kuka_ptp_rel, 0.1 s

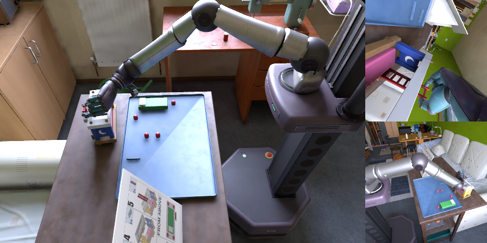R joints 17 76 12 55 -90 -55 -31, 825 27 156, 95 20 -25, -20 98 1, 18, tips 15 24 124, 15 70 126, 7 44 70, -10 41 62, -21 40 56. Torso joints 742. Base. Camera 478 681 872, -1 -63 -77, -100 2 -1

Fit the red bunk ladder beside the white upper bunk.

PTP_REL {A1 -0.01, A2 0.62, A3 0.02, A4 -0.30, A5 0.09, A6 -0.05, A7 -0.37}
GRIP(14.4)
